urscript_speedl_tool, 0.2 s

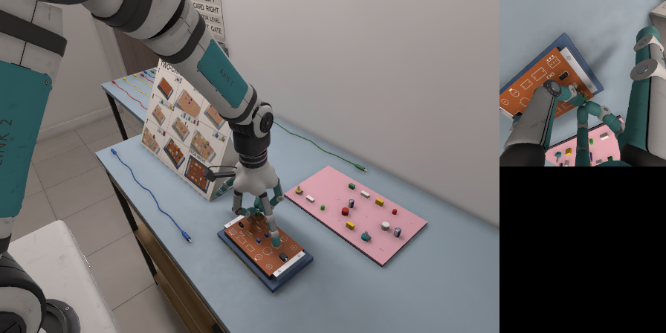R -23 554 542, -1 100 -1, 77 2 63, 7, tips 0 -11 132, 106 -35 135, 7 9 132, -8 10 133, -106 -34 135. Base. Camera 1403, -4 61 79, 100 7 0

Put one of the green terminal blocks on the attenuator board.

speedl(in_tool([-0.002, 0.002, 0.008, 0.07, -0.04, -0.01]), a=5)
rq_move(247)
set_thumb([0.000, 0.000, 0.000])
set_index([0.000, 0.000, 0.000])
set_middle([0.000, 0.000, 0.000])
set_ring([0.000, 0.000, 0.000])
set_little([0.000, 0.000, 0.000])
set_base([0.000, 0.000, 0.00])
